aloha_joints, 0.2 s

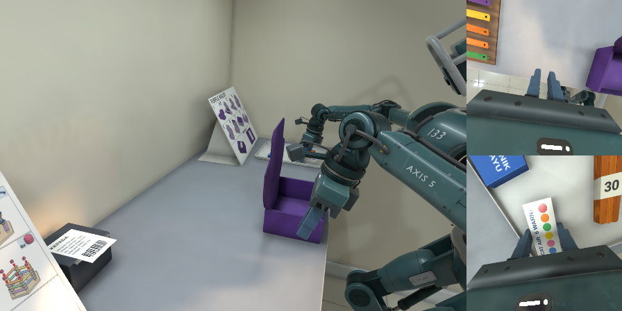R joints 78 75 -79 106 -102 82 -134, 455 -397 25, 19 -6 -98, -25 -97 1, 48. L joints 125 89 -103 124 92 -93 35, 378 381 162, 32 0 -95, 0 -100 0, 15. Torso joints 255. Base. Camera 359 895 480, 29 -89 -35, -94 -33 5
[2.189, 1.552, -1.796, 2.169, 1.612, -1.621, 0.614, 0.14, 1.357, 1.309, -1.387, 1.856, -1.779, 1.428, -2.333, 0.44, 0.255, 0.000, 0.000, 0.000]

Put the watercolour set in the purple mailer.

[2.189, 1.553, -1.796, 2.169, 1.612, -1.620, 0.614, 0.14, 1.422, 1.305, -1.335, 1.858, -1.732, 1.531, -2.343, 0.37, 0.255, 0.000, 0.000, 0.000]
